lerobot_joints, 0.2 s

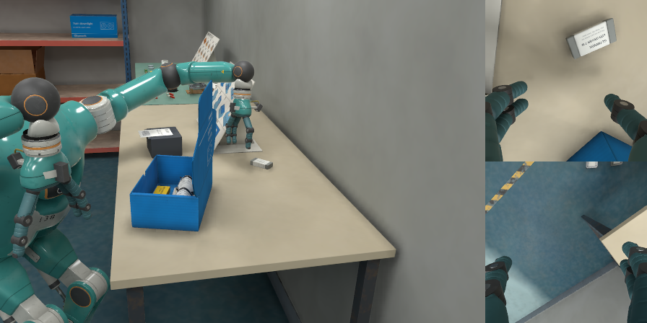R joints 140 96 -76 104 -67 110 135, 461 -339 169, 0 -2 -100, 3 100 -2, 126, tips 0 -75 145, 12 74 147, -12 74 147. L joints 125 104 -82 86 -67 94 -26, 509 462 84, 4 -17 -98, 78 -60 14, 92, tips 0 55 146, 12 -54 147, -12 -54 147. Torso joints 279. Base. Camera 1013 -863 591, -32 87 -38, 93 36 3
{"right_j1.pos": 140.1, "right_j2.pos": 95.8, "right_j3.pos": -76.2, "right_j4.pos": 104.2, "right_j5.pos": -66.8, "right_j6.pos": 110.1, "right_j7.pos": 135.2, "right_grip.pos": 100, "right_thumb_x.pos": 0.0, "right_thumb_y.pos": -75.3, "right_thumb_z.pos": 145.5, "right_index_x.pos": 11.5, "right_index_y.pos": 74.2, "right_index_z.pos": 146.7, "right_middle_x.pos": -11.5, "right_middle_y.pos": 74.3, "right_middle_z.pos": 146.7, "left_j1.pos": 125.1, "left_j2.pos": 104.2, "left_j3.pos": -81.6, "left_j4.pos": 86.4, "left_j5.pos": -67.1, "left_j6.pos": 93.7, "left_j7.pos": -25.8, "left_grip.pos": 73, "left_thumb_x.pos": 0.0, "left_thumb_y.pos": 55.3, "left_thumb_z.pos": 145.6, "left_index_x.pos": 11.5, "left_index_y.pos": -53.9, "left_index_z.pos": 146.9, "left_middle_x.pos": -11.5, "left_middle_y.pos": -54.4, "left_middle_z.pos": 146.9, "t1.pos": 278.9, "forward.pos": 0.0, "left.pos": 0.0, "turn_left.pos": 0.0}

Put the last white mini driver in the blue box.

{"right_j1.pos": 140.1, "right_j2.pos": 95.8, "right_j3.pos": -76.2, "right_j4.pos": 104.2, "right_j5.pos": -66.8, "right_j6.pos": 110.1, "right_j7.pos": 135.2, "right_grip.pos": 100, "right_thumb_x.pos": 0.0, "right_thumb_y.pos": -74.8, "right_thumb_z.pos": 145.3, "right_index_x.pos": 11.5, "right_index_y.pos": 73.8, "right_index_z.pos": 146.0, "right_middle_x.pos": -11.5, "right_middle_y.pos": 74.2, "right_middle_z.pos": 146.1, "left_j1.pos": 127.7, "left_j2.pos": 93.6, "left_j3.pos": -86.0, "left_j4.pos": 73.8, "left_j5.pos": -74.5, "left_j6.pos": 95.0, "left_j7.pos": -11.0, "left_grip.pos": 74, "left_thumb_x.pos": 0.0, "left_thumb_y.pos": 55.5, "left_thumb_z.pos": 145.6, "left_index_x.pos": 11.5, "left_index_y.pos": -54.3, "left_index_z.pos": 146.9, "left_middle_x.pos": -11.5, "left_middle_y.pos": -54.8, "left_middle_z.pos": 146.8, "t1.pos": 278.9, "forward.pos": -0.1, "left.pos": -0.2, "turn_left.pos": 0.0}
